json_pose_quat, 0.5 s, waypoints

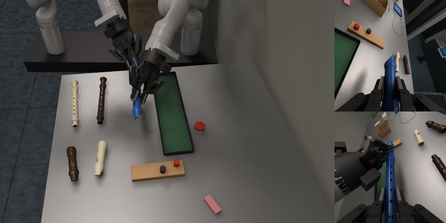R 478 85 1002, 70 38 -60, 0 -85 -53, 19. L 620 112 982, 74 -35 -57, 15 -74 65, 23. Camera 1277 170 1649, -66 3 -75, 2 100 3
{"right": {"position": [0.478, 0.085, 1.002], "rotation": [0.257, -0.889, 0.106, -0.364], "gripper": 0.019}, "left": {"position": [0.620, 0.112, 0.982], "rotation": [0.292, 0.862, 0.210, 0.358], "gripper": 0.023}}

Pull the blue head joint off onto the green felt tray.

{"right": {"position": [0.469, 0.084, 1.004], "rotation": [0.258, -0.888, 0.105, -0.366], "gripper": 0.000}, "left": {"position": [0.635, 0.113, 0.981], "rotation": [0.220, 0.888, 0.173, 0.364], "gripper": 0.000}}
